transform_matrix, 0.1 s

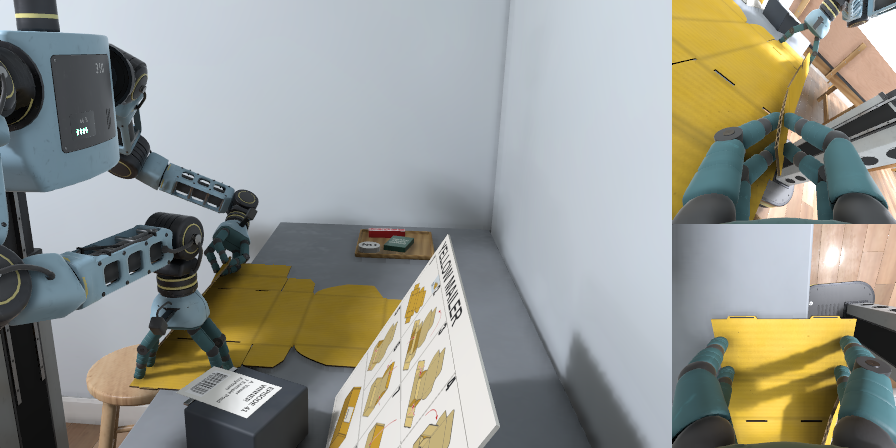R 285 -129 14, 0 0 -100, -100 7 0, 112, tips 19 -66 131, 19 66 131, -19 66 131, -19 -66 131. L 254 275 37, -3 -93 -37, -78 -21 58, 0, tips 19 5 129, 19 -8 130, -19 -8 131, -19 5 129. Base. Camera 563 -948 501, -4 96 -28, 100 5 0
right matrix: -0.068 -0.998 0.004 0.285 -0.998 0.068 0.003 -0.129 -0.004 -0.004 -1.000 0.014; gripper: 0.112; thumb: 0.019 -0.066 0.131; index: 0.019 0.066 0.131; middle: -0.019 0.066 0.131; ring: -0.019 -0.066 0.131
left matrix: 0.620 -0.784 -0.025 0.254 -0.301 -0.209 -0.930 0.275 0.724 0.585 -0.366 0.037; gripper: 0.000; thumb: 0.019 0.005 0.129; index: 0.019 -0.008 0.130; middle: -0.019 -0.008 0.131; ring: -0.019 0.005 0.129
base: 0.000 0.000 0.000

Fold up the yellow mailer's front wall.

right matrix: -0.060 -0.998 0.003 0.283 -0.998 0.060 -0.001 -0.129 0.001 -0.003 -1.000 0.008; thumb: 0.018 -0.064 0.132; middle: -0.019 0.064 0.132; ring: -0.019 -0.061 0.133
left matrix: 0.759 -0.650 -0.041 0.259 -0.301 -0.294 -0.907 0.275 0.578 0.700 -0.419 0.032; thumb: 0.019 -0.012 0.120; index: 0.019 0.019 0.113; middle: -0.019 0.022 0.111; ring: -0.019 -0.017 0.117
base: 0.000 0.000 0.001
